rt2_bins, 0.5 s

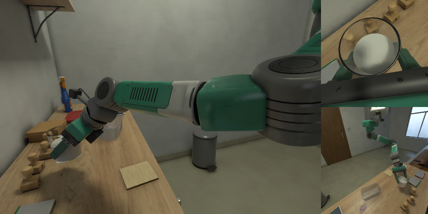R 684 -221 93, 66 -35 -67, -47 -89 0, 75. Base. Camera 563 281 334, -30 -91 -29, -95 32 -3

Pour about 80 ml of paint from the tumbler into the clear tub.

0 82 78 159 129 128 122 104 128 128 128
